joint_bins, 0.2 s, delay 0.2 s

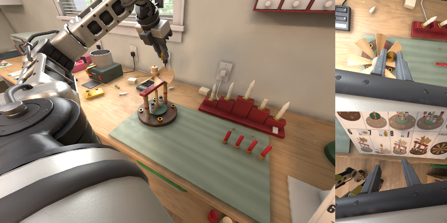R joints 141 98 -120 127 -81 80 -3, 367 -335 1095, 41 29 -87, 57 -82 0, 44. L joints 90 85 -59 103 -96 95 26, 429 471 1170, 46 9 -88, 19 -98 0, 19. Torso joints 447. Base. Head 49 41. Camera 96 64 1329, 50 57 -65, 75 -66 0

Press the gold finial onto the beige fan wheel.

128 128 128 128 128 128 128 101 128 129 128 127 128 127 127 1 128 128 128 128 128 128
